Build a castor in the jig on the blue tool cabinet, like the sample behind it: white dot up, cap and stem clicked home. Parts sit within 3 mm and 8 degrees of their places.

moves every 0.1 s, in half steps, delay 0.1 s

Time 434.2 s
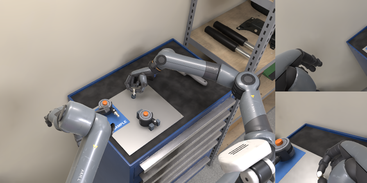C549 R506766475479574436415519550000t516534607i525555610m506544568r487540559e613717447 L457703379500600500567500426096t517513622i529394623m506393625r482393621e466705284

Rm500500497r500501498
hold
hold
R500496500i499492494m500501498r500501499 L500496500
R500484500e503482499 L500484500e500484500
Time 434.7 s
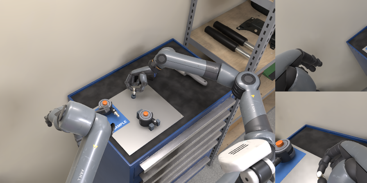C549 R506766475479574436415519550000t516534607i525555610m506544565r487541558e613717447 L457703379500600500567500426096t517513622i529394623m506393625r482393621e466705285

R500468500e503466499 L501468498e501466498
R501454498e503456499 L501454498e500456500
R501446498e503454499 L501446498e499454504
R500446500e503452499 L500448500e499454504
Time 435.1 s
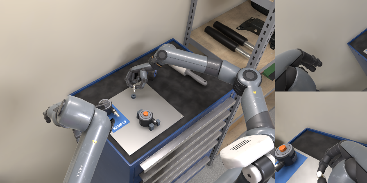C549 R505756474479574436415519550000t517534607i525555610m506545564r487542557e613708447 L457693379500600500567500425096t517513622i529394623m506393625r482393621e466696285

R502454501e503454499 L500454500e499456502
R500458500e503456499 L500458500e501456498
R500458500e500456500 L500458500e501456498
R500464500e500460500 L501464498e501458496
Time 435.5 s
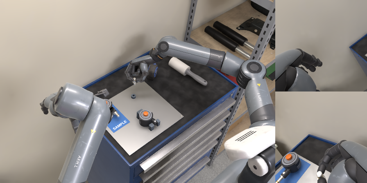C549 R506746474479574436415519550000t517534607i525555610m506545564r487542557e613698447 L457683379500600500567500425096t517513622i529394623m506393625r482393621e466686285

R500478500e500470500 L501478498e502470494
hold
hold
L499500502
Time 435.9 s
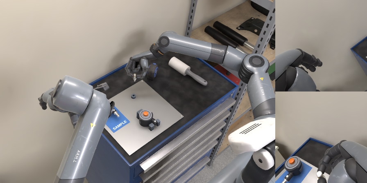C549 R506743474479574436415519550000t517534607i525555610m506545564r487542557e613694447 L457680379500600500567500426096t517513622i529394623m506393625r482393621e467682284

hold
hold
R507500490509496504500
R512504479517492507500
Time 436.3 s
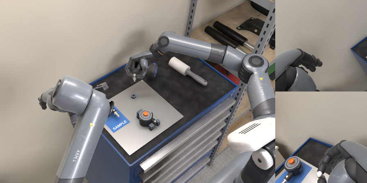C549 R506743474479574436415518550000t517534607i525555610m506545564r487542557e614694447 L457680379500600500567500426096t517513622i529394623m506393625r482393621e466682284

R520506470526490508500
R525508462534486510500
R532510452542482513500
R538514443549480513500
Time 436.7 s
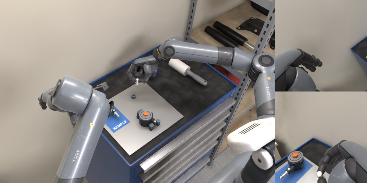C549 R511746466478587456409498542000t517534607i525555610m506545564r487542557e627691445 L457680379500600500567500426096t517513622i529394623m506393625r482393621e466682284

R541516438553478514500e570472477
R540516436552476515500
R535516439548476515500t503506498i499491493r500501499
R532516444544478513500
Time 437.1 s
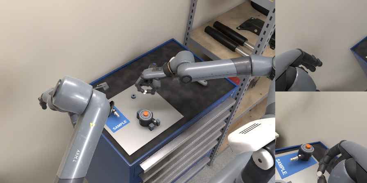C549 R520750454472595488405475520000t517534607i525555610m506545564r486542557e642687440 L457680379500600500567500425096t517513622i529394623m506393625r482393621e466682284

R533516447543480512500e555536482
R534518448543480512500e558550481
R532518452543480512500
R531516453542482513500
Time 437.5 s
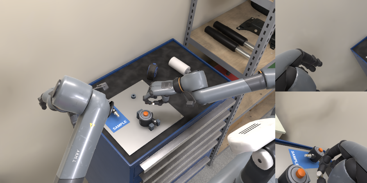C549 R526752445465593511406465499000t518533607i525555609m506545564r486543556e654695435 L457680379500600500567500425096t517513622i529394623m506393625r482393621e466682284

R531518453542482513500
R531518453543480512500
R531518453543480512500e541530474
R533520454540482512500e536534471
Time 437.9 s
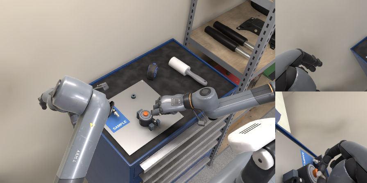C549 R532755435453582533412460474000t518533607i525555609m506545564r486543556e663703430 L457680379500600500567500426096t517513622i529394623m506393625r482393621e466682284

R528520461534484510500
R520514473526486508500
R514510483518492505500
R508506491511496502500
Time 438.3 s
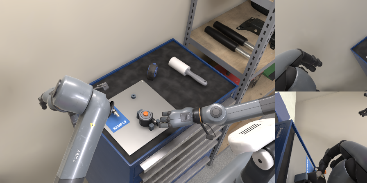C549 R538758427443567546419462455000t518533607i525555609m506545564r486543556e669711424 L457680379500600500567500425096t517513622i529394623m506393625r482393621e466682284

R502502497
hold
hold
hold
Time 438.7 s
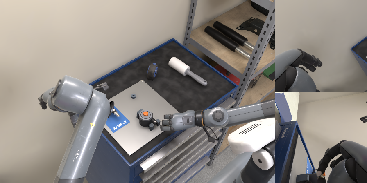C549 R538759427442566547420463454000t518533607i525555609m506545564r486543556e670712424 L457680379500600500567500425096t517513622i529394623m506393625r482393621e466682284

R497512501498498499500
R493524500498496496500
R491532499498494496500
R488534499497494498500
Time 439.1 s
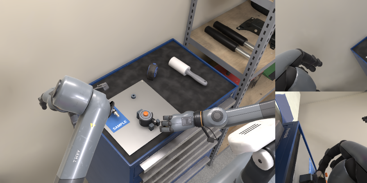C549 R537763427442568544420464452000t518533607i525555609m506545564r486543556e668715425 L457680379500600500567500426096t517513622i529394623m506393625r482393621e466682284

R489528502497494498500
R488516507497496498500
R491508506
R494502506
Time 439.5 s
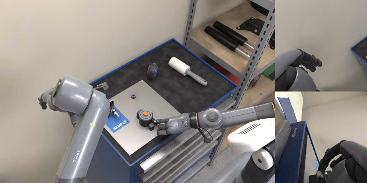C549 R535767428441570541421463450000t518533607i525555609m506545564r486543556e666720427 L457680379500600500567500426096t517513622i529394623m506393625r482393621e466682284

R496500507
R496500507
R492500509
R491498511
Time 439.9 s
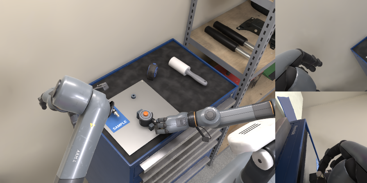C549 R533768429441570541421463450000t518533607i525555609m506545564r486543556e664720428 L457680379500600500567500426096t517513622i529394623m506393625r482393621e466682284

hold
R499500502
hold
hold
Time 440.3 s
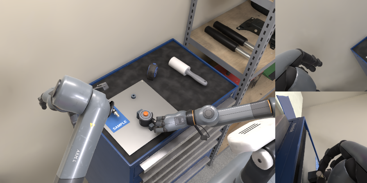C549 R532768430441570541421463450000t518533607i525555609m506545564r486543556e664720428 L457680379500600500567500426096t517513622i529394623m506393625r482393621e466682284

R497500505
R491500511
R486500514
R486500514
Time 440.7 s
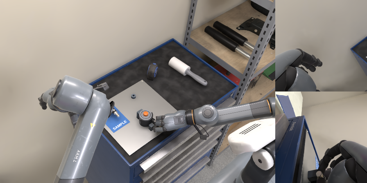C549 R531768432441570541421463450000t518533607i525554609m506545564r486543556e662721429 L457680379500600500567500425096t517513622i529394623m506393625r482393621e466682284

R485500519
R482502524
R478504526
R476504529t499509498i499494497
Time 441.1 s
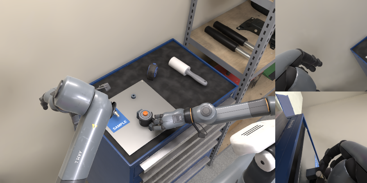C549 R530768433441570540422463450002t520531606i525554608m506545564r486543556e661721431 L458679378500600501567501425096t517513622i529394623m506393625r482393621e466682285

R475504531 L489506505
R473504530
R475504527
R481504521 L483508511
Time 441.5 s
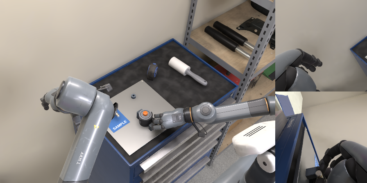C549 R530767433441570540422463450002t520531605i525554607m506545564r486543556e660721431 L459679378499600501567501425096t517513622i529394623m506393625r482393621e467682284

R492502509
R502502497
R503502495 L494504506
R503502499 L501500503
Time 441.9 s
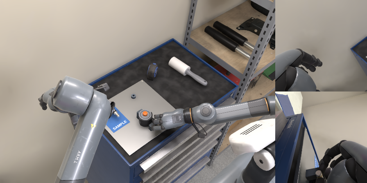C549 R530768432441570541421463450001t519533606i525554609m506545564r486543556e662720430 L456680379500600500567500426096t517513622i529394623m506393625r482393621e466682284

L502498501
R502500501 L501500503
Rt500507498i499492495
hold
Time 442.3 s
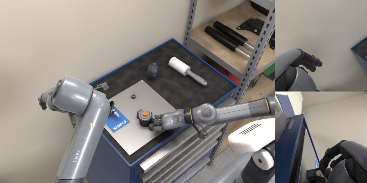C549 R530768432441570541421463450000t518533607i525555609m506545564r486543556e662721429 L457680379500600500567500426096t517513622i529394623m506393625r482393621e466682285

Rt500505498i499494496
Rt500502500i500498499
R500500500t500499500i500501500
Rt500498500i500501500
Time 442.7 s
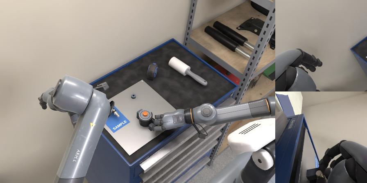C549 R531768432441570541421463450000t518533607i525555609m506545564r486543556e662721429 L457680379500600500567500426096t517513622i529394623m506393625r482393621e466682285

Rt500498500i500502500 L499500497
Rt500497500i500503500
R498500499t500494500i501507500m500500502r500499502
Rt499489502i501512500m500499505r500499505
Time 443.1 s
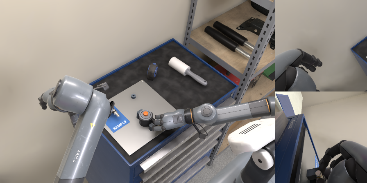C549 R531768432441570541421463450007t518529607i525559609m506545564r486543557e662721429 L457680379500600500567500426096t517513622i529394623m506393625r482393621e466682284

Rt499492502m500498507r500499505
Rt500497500m500499507r500499505
Rt500501499m500500506r500499505
Rr500499504
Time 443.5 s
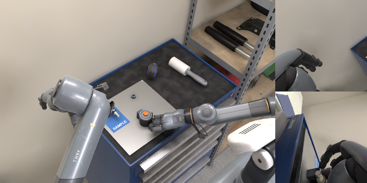C549 R530768432441570541421463450017t518522608i526569610m506543573r487541564e662720429 L457680379500600500567500426096t517513622i529394623m506393625r482393621e466682284

Rr500499503
R505498496
R509496489
R518490481
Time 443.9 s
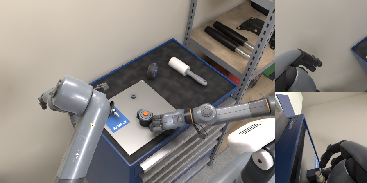C549 R531767431442570541421463450017t518523607i526569610m506544574r487540566e663720429 L457680379500600500567500426096t517513622i529394623m506393625r482393621e466682284

R522480474
R523462472
R521446476
R520438477
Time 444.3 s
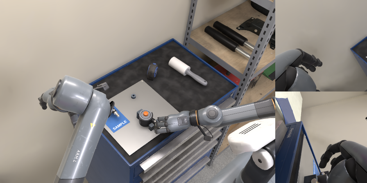C549 R536761426442570541421463450017t518523607i526569610m506544574r487540566e668711426 L457680379500600500567500425096t517513622i529394623m506393625r482393621e466682284

R517438478
R515448481
R512458486
R507470490
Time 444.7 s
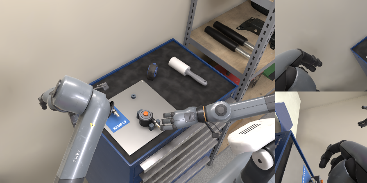C549 R540749422442570541421464450017t518523607i526569610m506544574r487540566e671700421 L457680379500600500567500425096t517513622i529394623m506393625r482393621e466682284

R504482493
R501490498
hold
hold
